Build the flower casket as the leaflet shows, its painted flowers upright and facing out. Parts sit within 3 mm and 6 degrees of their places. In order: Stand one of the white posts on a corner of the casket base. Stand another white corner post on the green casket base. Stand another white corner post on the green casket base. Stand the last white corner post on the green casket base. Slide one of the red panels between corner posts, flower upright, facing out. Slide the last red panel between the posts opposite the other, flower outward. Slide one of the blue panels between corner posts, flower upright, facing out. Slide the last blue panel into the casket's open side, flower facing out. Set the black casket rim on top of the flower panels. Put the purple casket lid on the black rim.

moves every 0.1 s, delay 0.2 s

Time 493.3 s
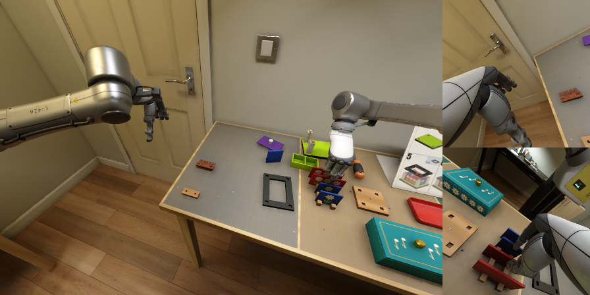C541 R597619352500600500465500406011t515532634i516569636m507547580r489544571e624543302 L449580372500600500491500400104t509510633i525388635m507387635r489387631e369552308

R500509499i500501500
hold
hold
hold
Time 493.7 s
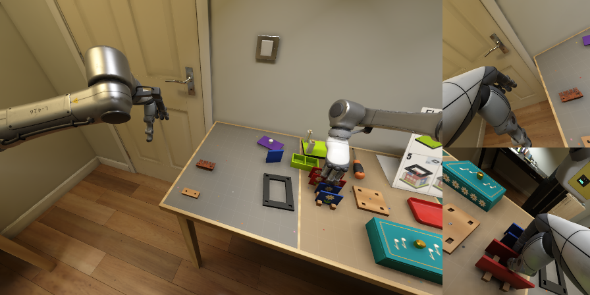C541 R597625352500600500465500406008t516534634i517567636m506547580r489544571e624545302 L449580372500600500491500400104t509510633i525388635m507387635r489387631e368552308

Rt501504500i500497500
Rt501506500i500496500m501500500
Ri500495500
Rt501505500i501495500
Rt501505500i501495500
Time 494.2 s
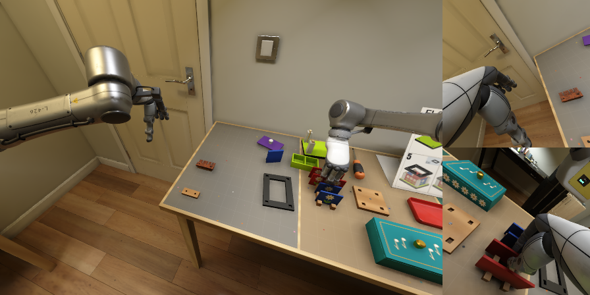C541 R597625352500600500465500406002t516538634i517564635m507547580r489544571e624545302 L449580372500600500491500400104t509510633i525388635m507387635r489387631e368552308

Rt501505500i501495500
Rt500501499i500498499
Rt500504498i500495498m500500498r500500498
R499498499m500500496r500500497
